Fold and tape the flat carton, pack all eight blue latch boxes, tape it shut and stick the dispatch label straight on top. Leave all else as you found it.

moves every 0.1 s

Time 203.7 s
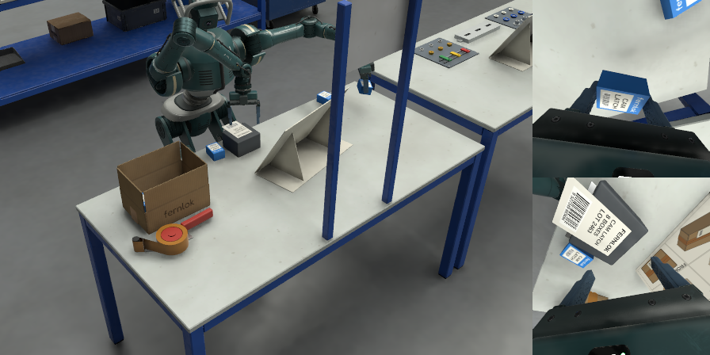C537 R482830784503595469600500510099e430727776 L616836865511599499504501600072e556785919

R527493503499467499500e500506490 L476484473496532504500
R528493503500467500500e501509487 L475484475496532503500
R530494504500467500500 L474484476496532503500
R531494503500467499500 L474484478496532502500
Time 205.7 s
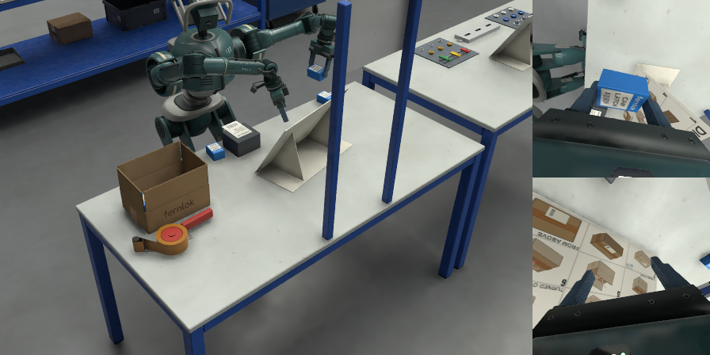C537 R522822789531595502495500600099e438751758 L558803842480597483565501424071e556781918

L494498501500507500500
L500500500500501500500
hold
hold
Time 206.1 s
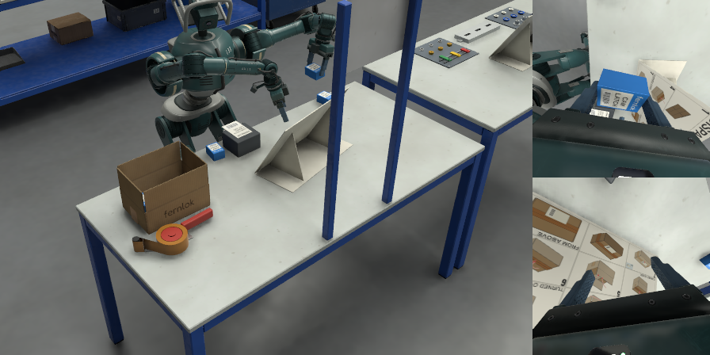C537 R522822788531595502495500600099e438751758 L557802842479597484560500420071e556780918

L500500500 B501501506
B502503517
B503506531
B503508543
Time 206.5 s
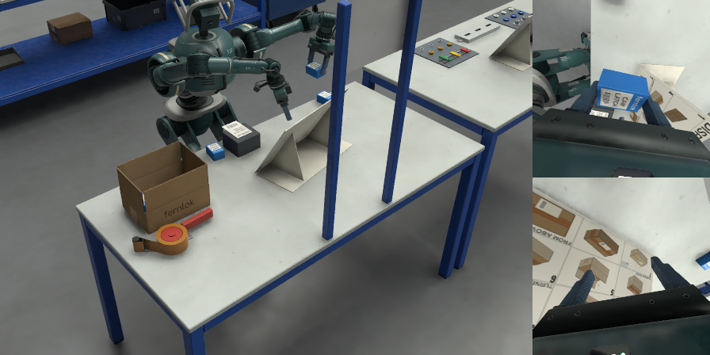C537 R527822793531595503490500600099e444751758 L559803848480597483564500423071e555780924

B504510554
B505511562
B506513569
B506514574
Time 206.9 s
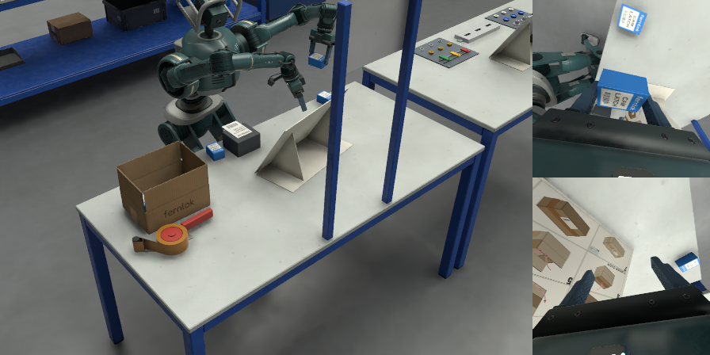C537 R541822811529595509473500596099e467751763 L563803871484597480577500436071e546780945

B506514577
B506514578
B506514577
B505514573
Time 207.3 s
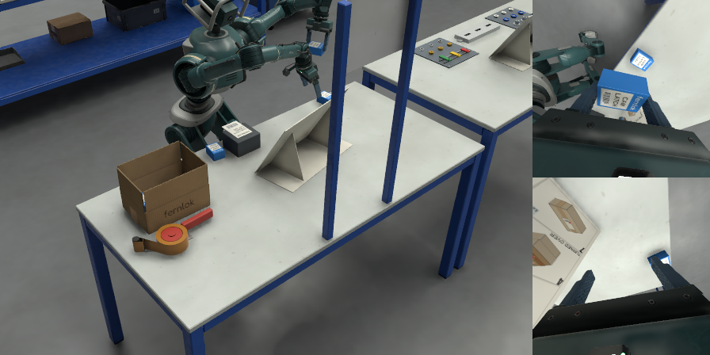C537 R555822839527595515452500588099e494751774 L563803902488597477590500455071e529780970

B505513567
B505511560
B504509550
B503507539
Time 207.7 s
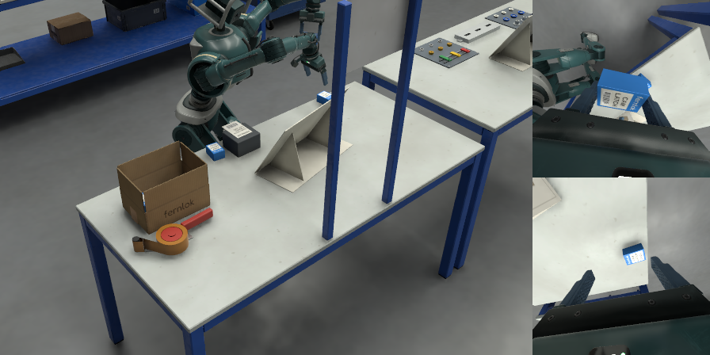C537 R562822862523595520437500577099e512751788 L558803926493597475596500472071e512780987

B502505528
B502503515
hold
hold
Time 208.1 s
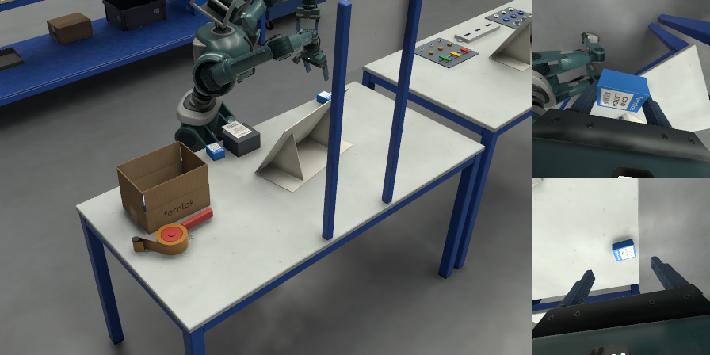C537 R563822869522595521433500574099e518750792 L555803933494597475597500477071e506780991

hold
hold
hold
hold
R508515505 L500500500
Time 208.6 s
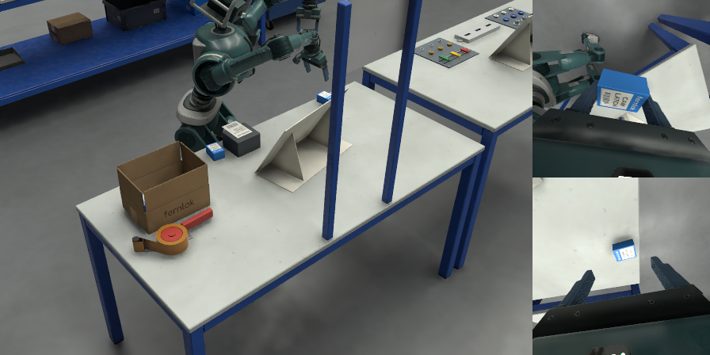C537 R563822869523595521433500574099e517750792 L555803932494597475597500477071e507780991

R517530510 L500501500
R521538512 L501502500500501500500
R519534510e512522518
R511520506
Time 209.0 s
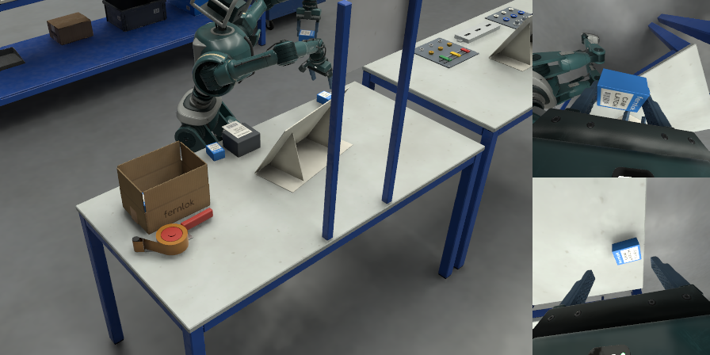C537 R570835873522595521433499574099e523760799 L555803932494597475597500476071e507780991

R504507503
hold
R500500500
R500502501
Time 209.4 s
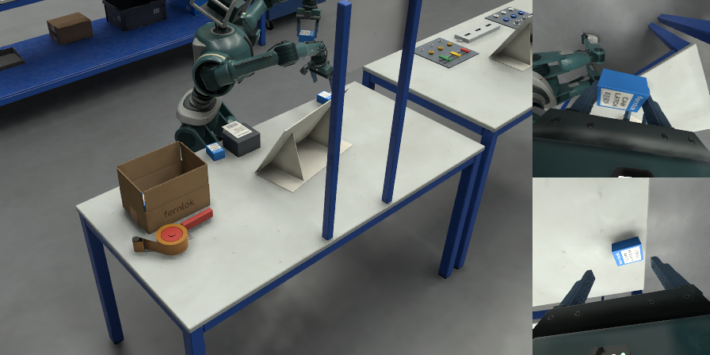C537 R571837874522595521433500574099e524761800 L555803932494597475597500476071e507780991

R502513507500497500500
R503526513500494500500
R505532515500494500500
R505531514500495499500
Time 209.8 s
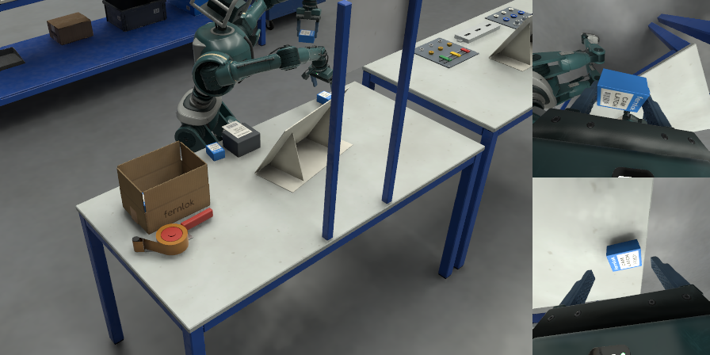C537 R573846879521595522428499569099e526768804 L555803932494597475597500476071e507780991

R504528511500496499500e504517515
R504526509
R505524507
R505522505
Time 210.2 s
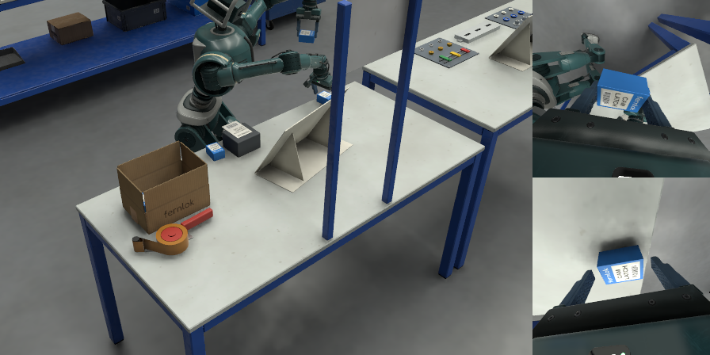C537 R575857883521595523426500567099e528776810 L555803932494597475597500476071e507780991

R503513503
R501504501
hold
R500500500500500500460
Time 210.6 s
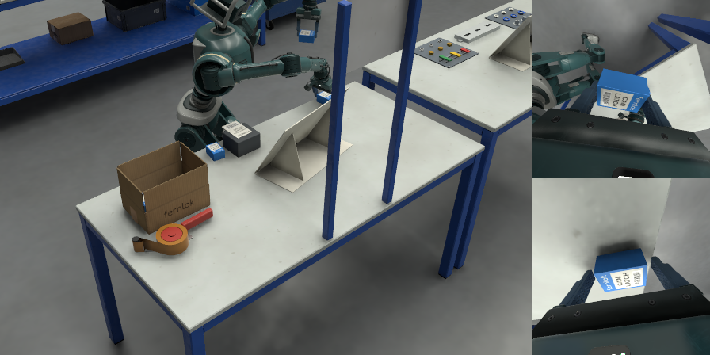C537 R575861884521595523426500567099e528779811 L555803932494597475597500476071e507780991

hold
hold
hold
hold
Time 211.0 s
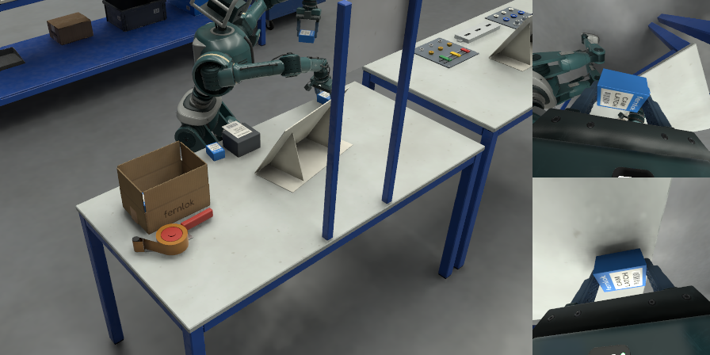C537 R575861884521595523426500567073e528779811 L555803932494597475597500476071e507780991

hold
hold
hold
R496481495 L500499474
R491463489500499500500 L500498449499500500500
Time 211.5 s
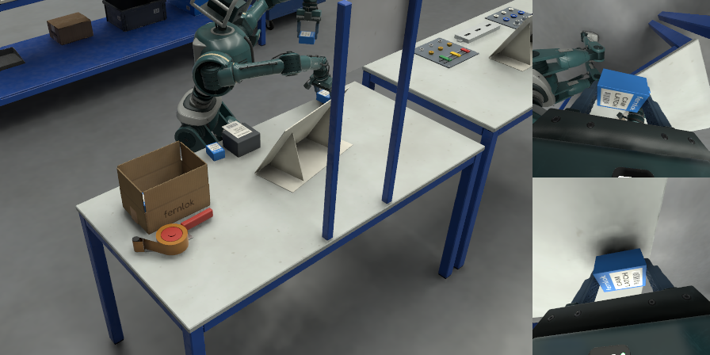C537 R574856883521595523425500567072e528777810 L555803926494597475597500476071e508779990

R485456480500497500500e493465473 L500497437
R479459473500495500500e490465465 L500497437
R473461465500493500500e486468455 L500497438499500500500
R468462458500492501500e481471448 L499498437498500501500e533475467
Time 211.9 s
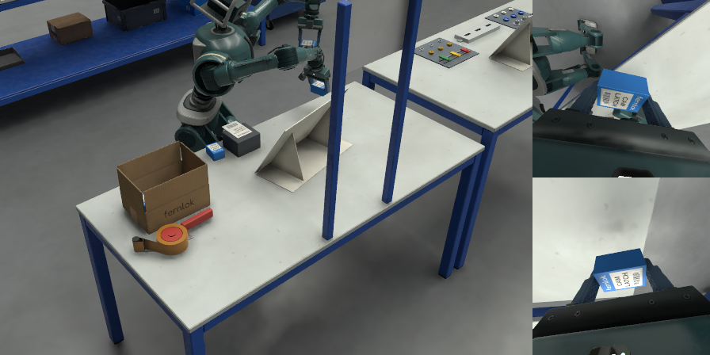C537 R565839870519595525420500561072e524763795 L555802899494596474597500476071e523769979

R466464454500492501500e476475446 L499498437e532476463
R465465454500492500500e471479446 L500497438498501500500e531478458
R465466453500491500500e466484446 L500497437e530481454
R465465452500491501500e462489447 L500498437e527483451
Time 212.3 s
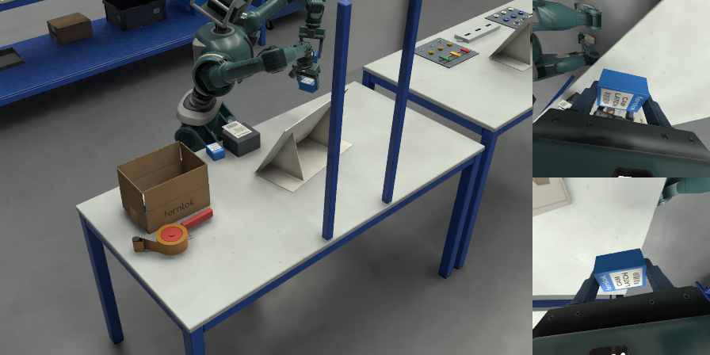C537 R550824850516595527414500550072e511753772 L555801873493596473597501475071e536760961

R467464452499491501500e459493450 L500498437e524484449
R469464452499491500500e457498453 L500497437498500500500e520487447
R471464451500491500500e454503456 L500497437e517490445
R473464450500491501500e453507460 L500497438e513492444
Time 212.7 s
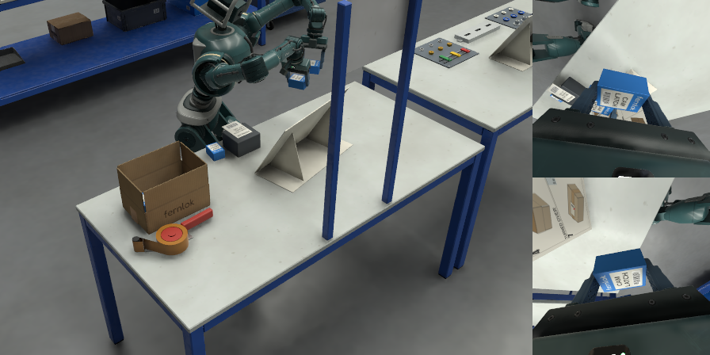C537 R537809830513595529408500539072e492752752 L554801846492596472597501475071e545754939

R471465450500491501500e452510465 L500497437e509494442
R468466452499492500500e452512470 L500498437498500500500e505497441
R461468457499492500500e452514474 L501498437e500500440
R459472463500493500500e456515480 L501497442e496502444
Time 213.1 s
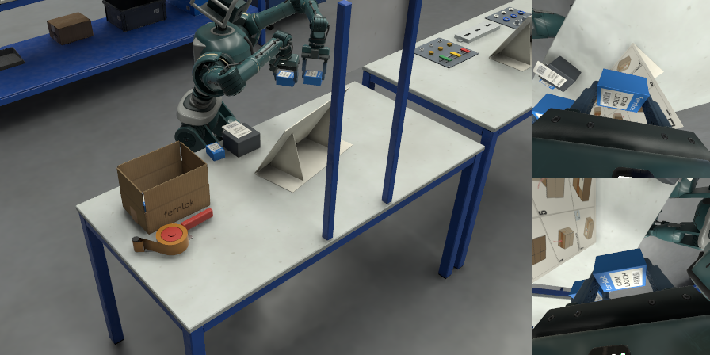C537 R522795811509595530404501528072e472757739 L554800820492595471597501475071e547753913

R472483478500495501500 L500498463
R489494492 L500499486
hold
L501499501499500500500
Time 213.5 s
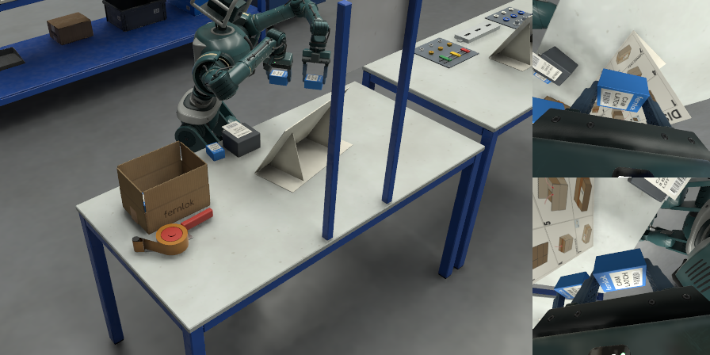C537 R517792808507595530403500525072e465760736 L554800814492595470597500475071e545753904

hold
L500499500 B498497497
B495492492
B491486486
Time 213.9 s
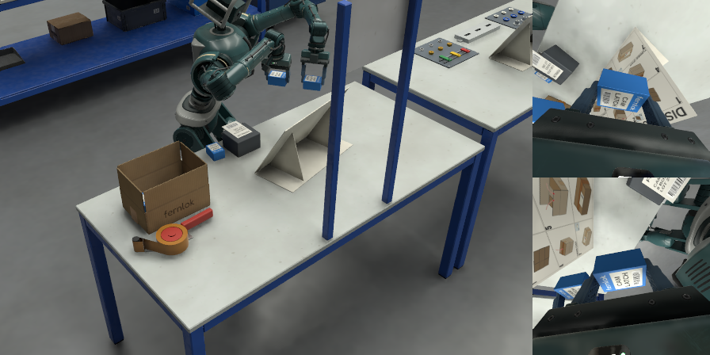C537 R515792805508595530404500526072e462760735 L551800811492595470596500473071e545753902

B488481481
B485477477
B482473473
B479469469
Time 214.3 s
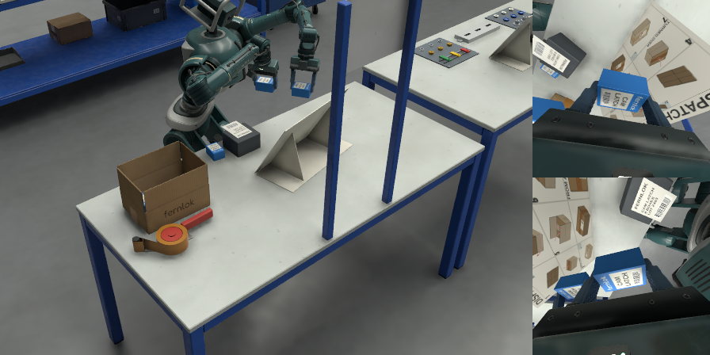C537 R501792792510595529406500533071e445760727 L538800795489595471594500467071e539753888

B477467466
B476465464
B476464463
B476464463
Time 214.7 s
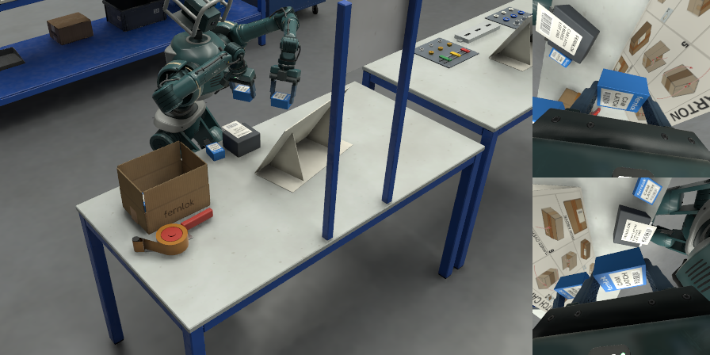C537 R479792775513595528410500543071e417760717 L516800774487595472590500457071e527753867

B476465464
B477466466
B479468468
B481472471
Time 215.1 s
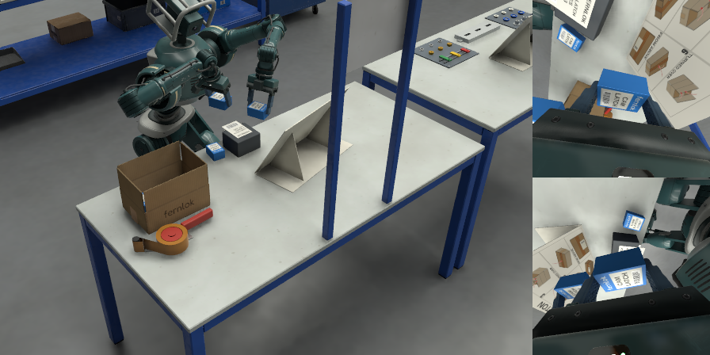C537 R457792762516595527415500552071e389760709 L494800757484595474585500448071e514753848

B483476475
B487480480
B491485485
B494490490
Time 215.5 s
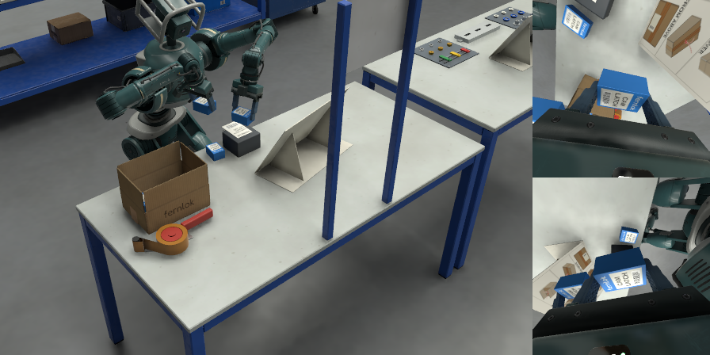C537 R444792755517595526418500557071e372760707 L481800748483595475582500443071e505753837

hold
B499497497
B499494495
B497489491
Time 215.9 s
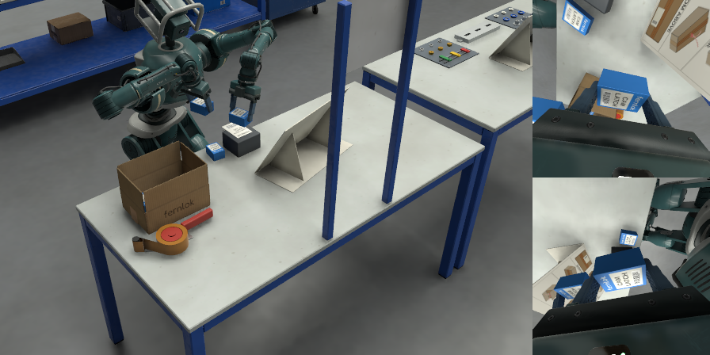C537 R442792754517595525418500558071e368760706 L478800746482595475582500442071e503753834

B496483487
B495479483
B495475479
B494472477
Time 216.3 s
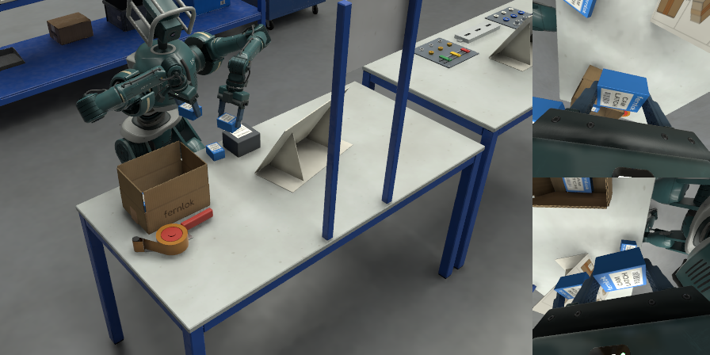C537 R430792745519595524422500562071e356760702 L466800736481595476578500438071e496753824

B493468474
B492466472
B491464470
B491463470
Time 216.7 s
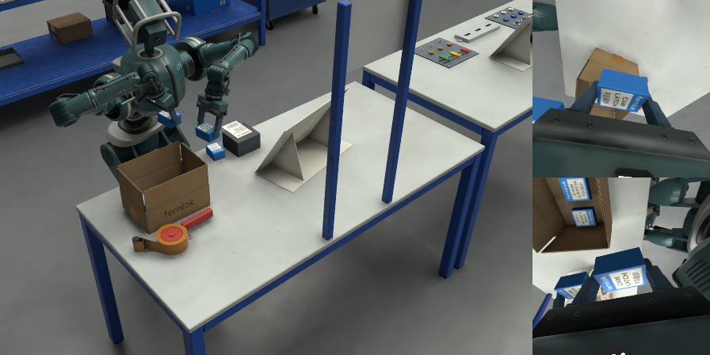C537 R411792733521595523427500569071e334760696 L447800721479595478573500431071e485753806

B491463470
B492463469
B492463469
B492464470
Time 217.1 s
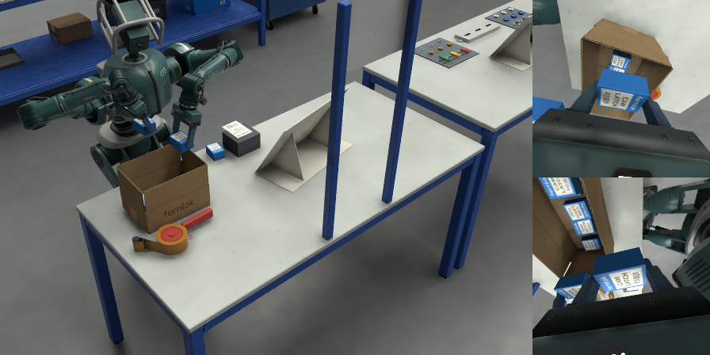C537 R390792721523595521434500575071e310760692 L424800706477595480566500425071e470753787

B492467473
B493470475
B493472477
B494476480
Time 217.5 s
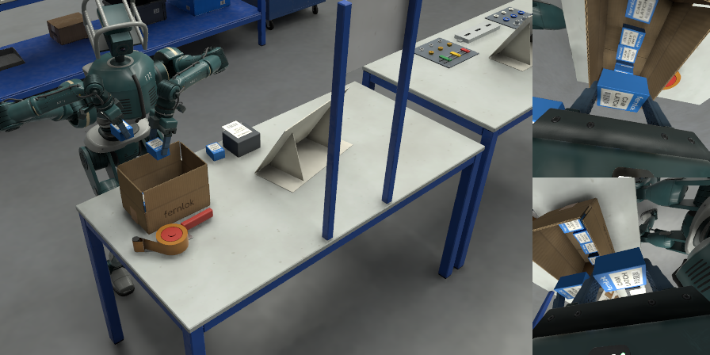C537 R372792714524595519439500580071e289760690 L405800696475595481561500420071e456753773

B496480484
B497485488
B498489491
hold
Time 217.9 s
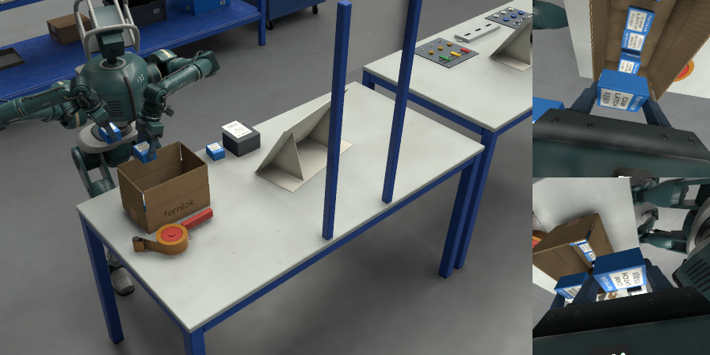C537 R364792710525595518442500582071e279760690 L396800692475595482558500418071e448753766

hold
hold
hold
hold
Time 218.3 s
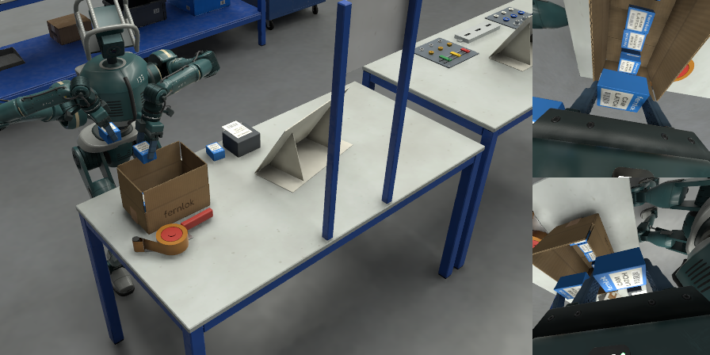C537 R364792711525595518442500582071e278760690 L396800692475595482558500418071e448753766

L506521496
L512542493
L513553493e510524495
L510552494e507522495
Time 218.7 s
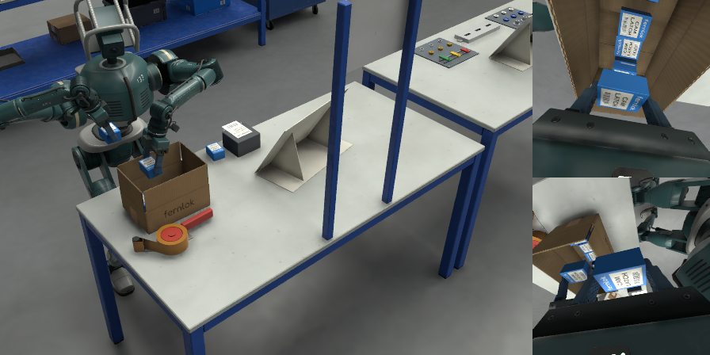C537 R364792710525595518442500582071e278760690 L401817689475595482558500418071e451760764

L506551497e505522495
L502550499e504523495
L500544500e503521495
L499538500e501518495
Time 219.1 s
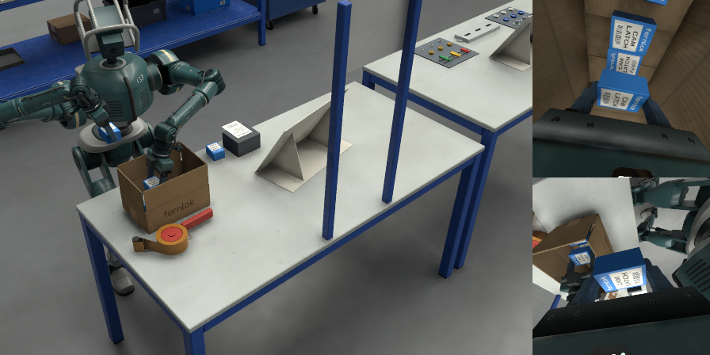C537 R364792711525595518442500582071e278760690 L402837688475595482558500418071e453770762

L498530499
L497524498
L495518496
L494515496500499500516
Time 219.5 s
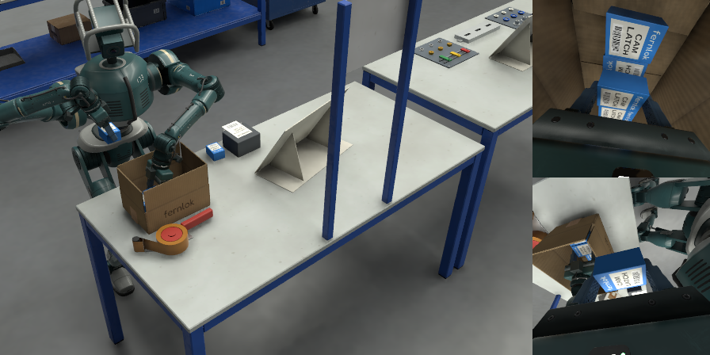C537 R364792711525595518442500582071e278760690 L400847687475595482558500418071e452776760

L496508497
hold
hold
hold
hold
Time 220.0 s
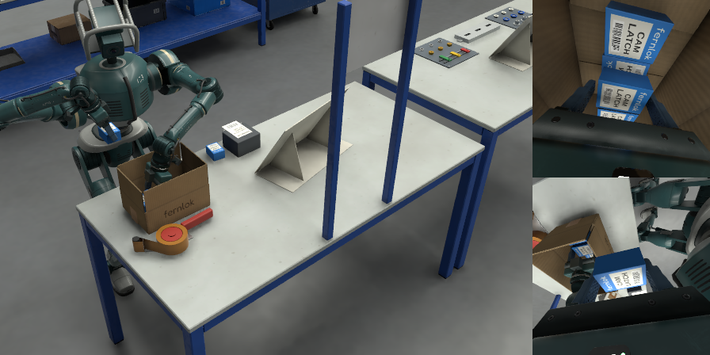C537 R364792711525595518442500582071e278760690 L399848687475595482558500419087e451777759

L500500500
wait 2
L500478500
L500455500e499474505
L500444500
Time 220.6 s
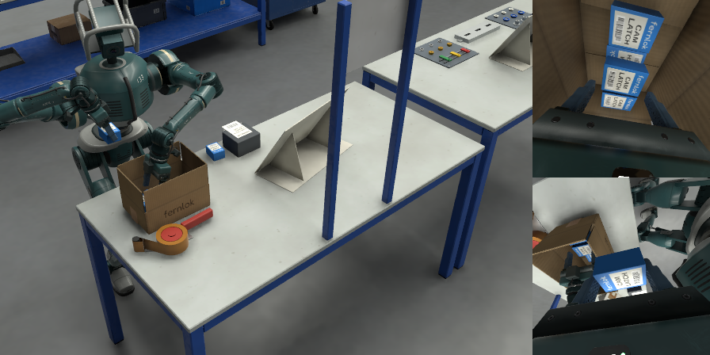C537 R364792711525595518442500582071e278760690 L399836687475595482558500419087e451772760

L500446501
L502447503
L504449507500501500512e500475510
L509454515e506475517
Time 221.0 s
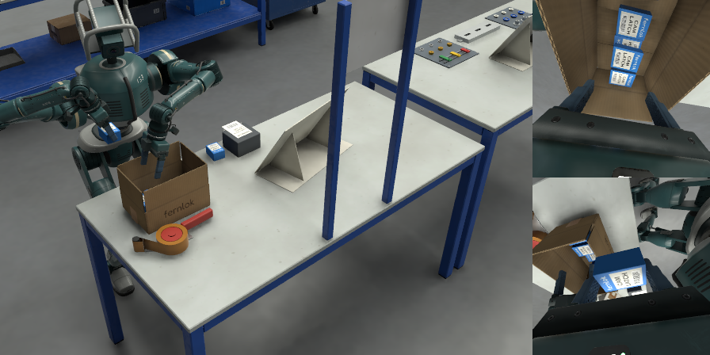C537 R364792711525595518442500582071e278760690 L400814689475595482558500418095e451762763

R504500500 L515459524500501500500
R523505500 L521465536
R544510499 L526471544500502500500
R556514500e551482489 L530477550e530489547
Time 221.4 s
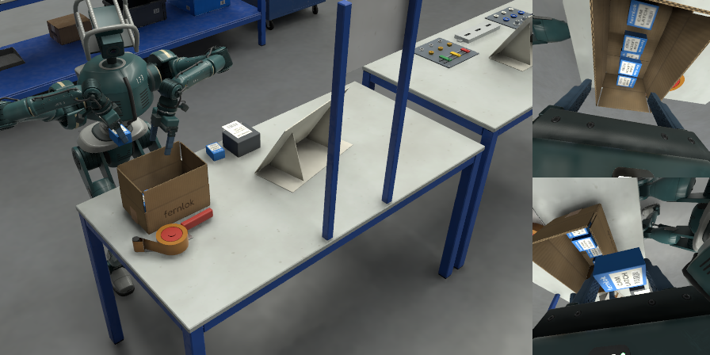C537 R376795710524595518442499581071e287757687 L410800705475595482556499417099e460755777

R557514501e553485492 L531482552501502500500e528492550
R556514502e554489494 L531487555501502500500e527499553
R556514502e554494497 L531491555501502500500e525506554
R557514501e554497500 L532496555501502500500e522510556
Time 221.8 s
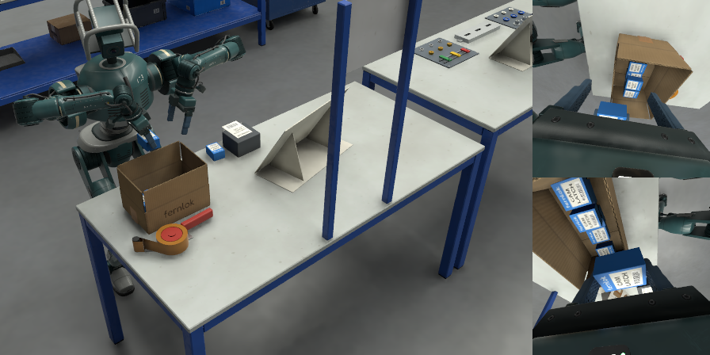C537 R400801711524595518442499581071e310752684 L423794728474595483555499416099e472753799

R557514500e554501503 L532501555501502500500e518515557
R556514500e554504506 L533508554501502500500e515520557
R553513500e550506508 L533515551501502500500e511525557
R534508500 L533524547501502500500e507529554
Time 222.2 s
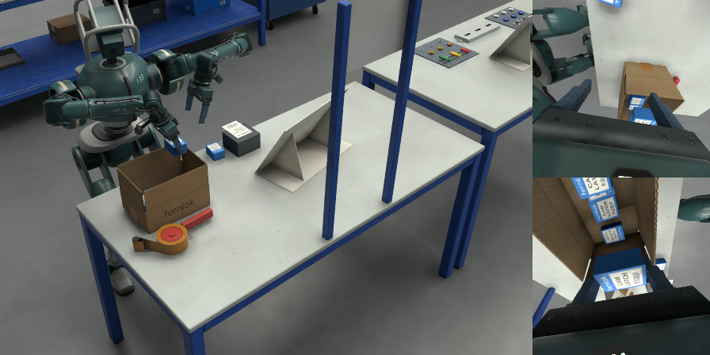C537 R423807711524595518442499581071e333753686 L438798749474595483552499415099e479761824

R513503500 L532532543501502500500e503532552
L529539540
L526544537501501500500
L522548537501501500500
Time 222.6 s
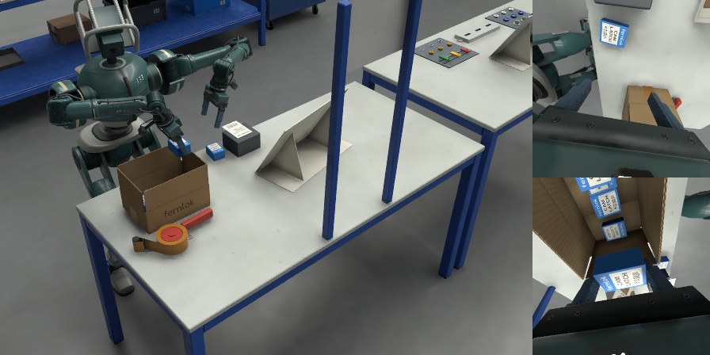C537 R424808711525595518442500582071e336754687 L450816766473595484551500414099e479776845

L518549537500502499500
L513549537
L510547535
L505530522
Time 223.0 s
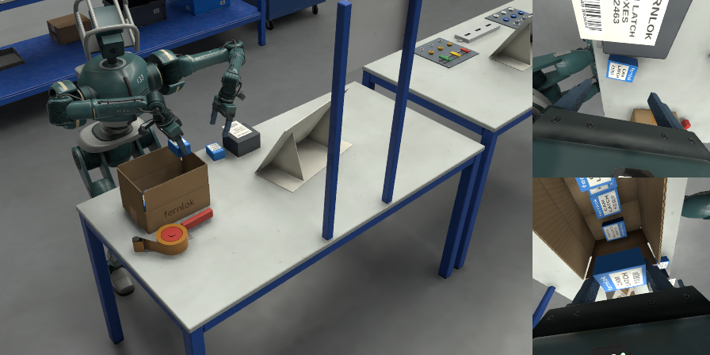C537 R424807711525595518442500581071e336754687 L455836781473595484549500413099e471787863

L502510508
hold
hold
hold
hold
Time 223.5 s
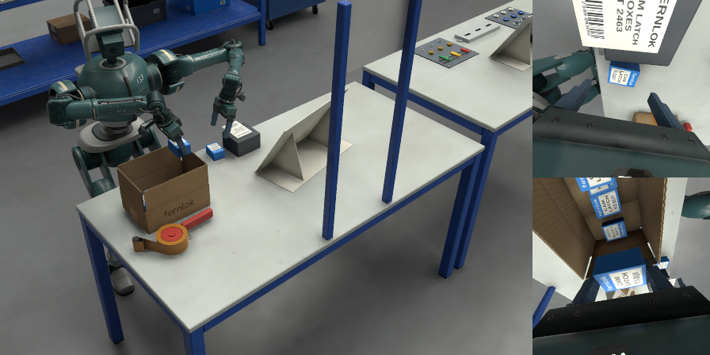C537 R424807711525595518442500582071e336754687 L456837782474595485549500413099e470788865

R503523497 L497514497500501500500
R507546495500499500500 L495528495
R506557496e510522494 L494534494
R503555498 L494531494
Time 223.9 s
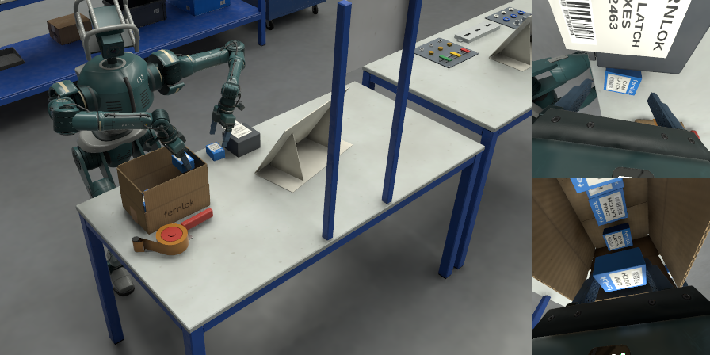C537 R426826709525595518441500581071e339761685 L454848779473595485548500412099e471788863

R500548500 L494528496
R500542500 L494525496
R502533501 L494523496
R503526503e509510501 L494520497
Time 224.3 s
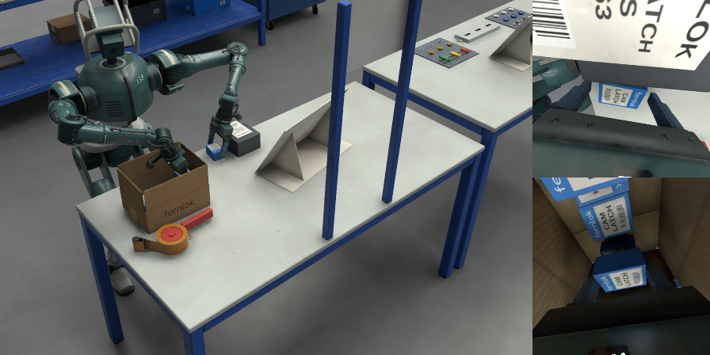C537 R427843709525595518441500581071e341770683 L451858778474595485548500412099e474789859

R505520504 L496512498
R506516505
R504508503
R501502501 L500500500500500501500
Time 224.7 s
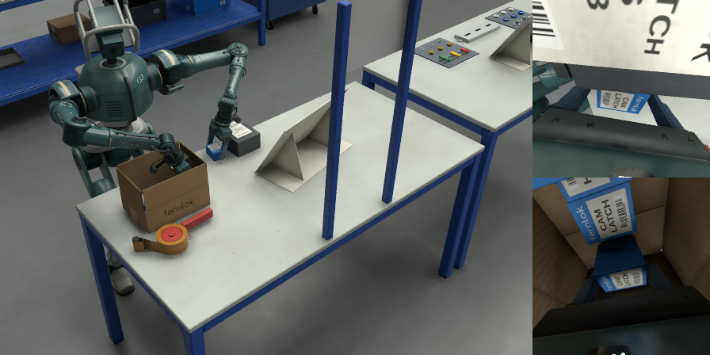C537 R429848711525595519441500581071e345772684 L450860778474595485548500412099e474789858

hold
R500500500500500500516 L500500500500500500460
hold
hold
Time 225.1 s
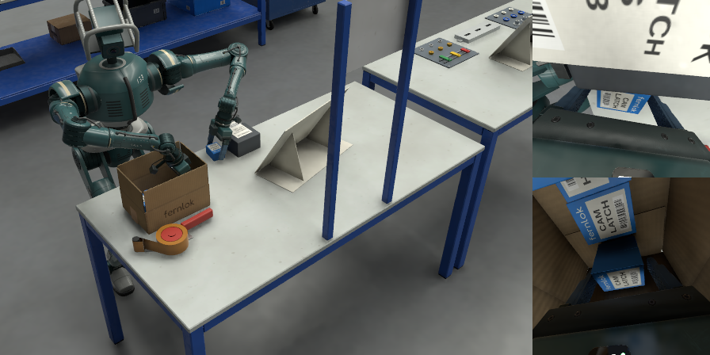C537 R429848711525595518441500581087e345772684 L450860778473595485548500413099e474789858

hold
hold
hold
hold
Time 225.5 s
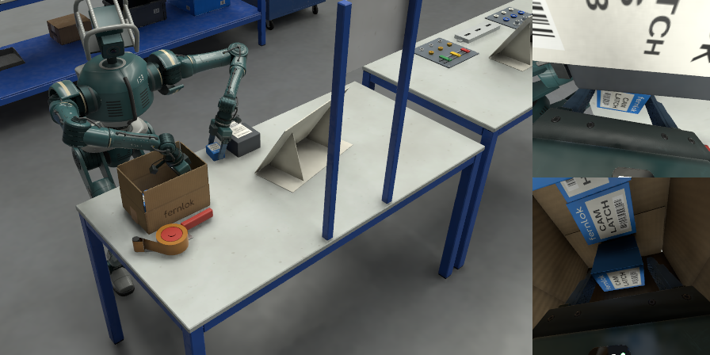C537 R429848711525595518441500581087e345773684 L450860778473595485548500413081e474789858

hold
hold
hold
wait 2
R500477500 L504481499500498500500
